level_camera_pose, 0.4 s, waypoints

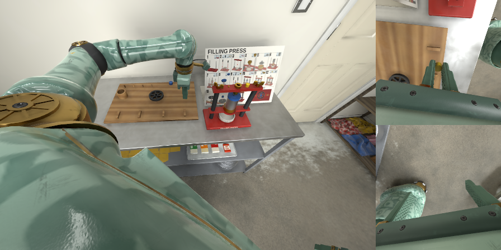R 526 637 -142, 0 100 0, 77 0 -64, 110. L -12 395 454, 1 100 0, -9 0 -100, 15. Base. Head 40 55. Camera 1358, 0 82 58, 100 0 0
R632659214500600500577500436110 L497599363501600500491500400015 B500500500 E500500

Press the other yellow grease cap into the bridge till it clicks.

L525572361500600499474499403000
